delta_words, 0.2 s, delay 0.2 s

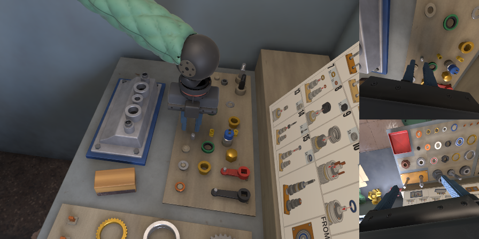R -90 201 -212, 0 100 0, 6 0 100, 110. L 40 542 448, -1 100 -1, 99 1 -12, 22. Base. Camera 601, 2 76 65, 100 -2 0

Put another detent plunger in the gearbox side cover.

R left 1 up 2 away 1 tipaway 0 L right 8 down 4 away 1 cw 1 tipright 1 B500500500
